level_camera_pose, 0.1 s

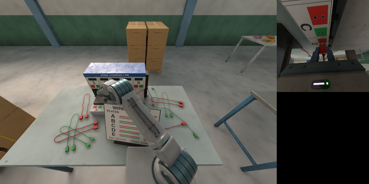R -125 665 516, 69 72 1, -1 0 100, 24. Base. Camera 767, 0 70 71, 100 0 0
R469666379569572501499500600024 B500500500

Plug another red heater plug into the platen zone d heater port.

R469668379569572501499500600000
